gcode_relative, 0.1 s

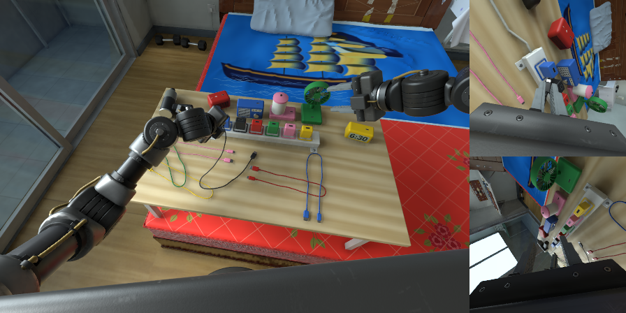R 573 -327 1007, 65 44 -62, -57 -27 -78, 47. L 632 -4 868, 62 -31 -72, 36 -70 62, 11. Base. Head -5 57. Camera 120 -7 1448, 55 -5 -84, -9 -100 0

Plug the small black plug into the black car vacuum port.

T2 G91 G1 X5.9 Y7.6 Z2.1 A-4.1 B2.0 C5.8 S0.3
